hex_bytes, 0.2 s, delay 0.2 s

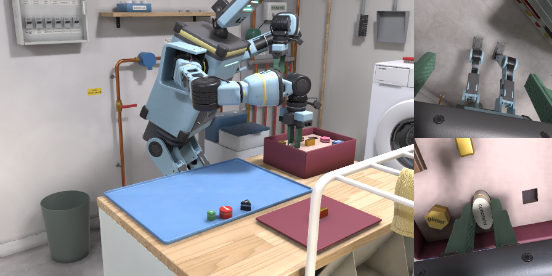R 302 445 1422, 0 100 0, 58 0 -82, 21. L 324 264 1936, 0 100 0, -39 0 -92, 110. Base. Camera 535, 0 29 96, 100 0 0

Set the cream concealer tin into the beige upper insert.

7FC7FE822800800800DD2800800800800800800000800800800
